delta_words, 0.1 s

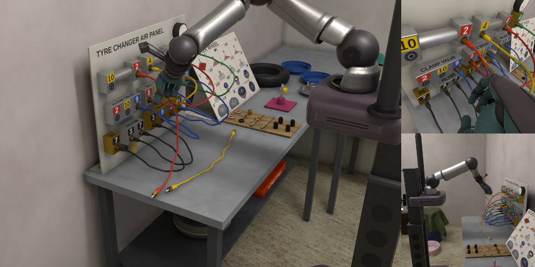R -137 540 1290, -37 93 -8, 0 8 100, 11, tips 17 29 106, 17 66 108, 6 43 74, -10 40 66, -21 40 59. Base. Camera 1616, 0 45 89, 100 -1 0

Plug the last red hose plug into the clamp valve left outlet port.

R left 1 down 45 near 45 tipaway 1 ccw 12 tipright 2 open 1t500500500i499500500m500500500l500500500 B500500500
